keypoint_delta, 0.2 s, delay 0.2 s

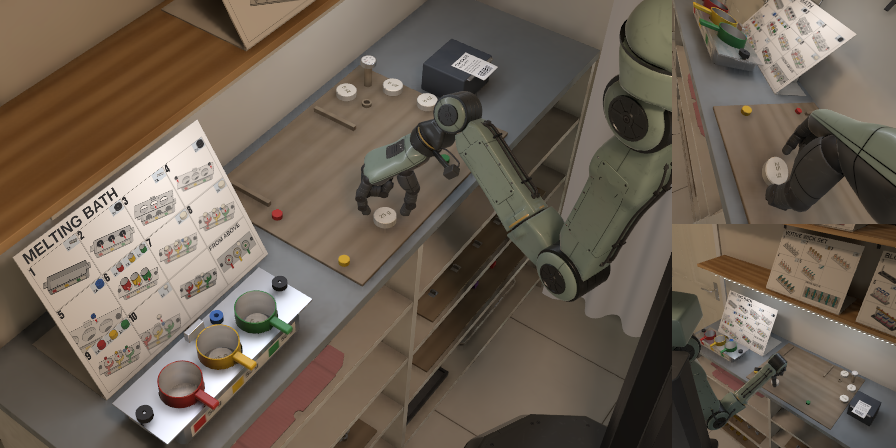R 97 1378 1355, 0 100 0, -100 0 3, 36, tips 19 18 149, 20 94 150, 8 53 90, -13 49 80. Base. Camera 1422, 0 72 69, 100 0 0

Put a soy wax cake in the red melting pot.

R501513500499500501499500501t500500500i500500500m499500500r501500500 B500500500
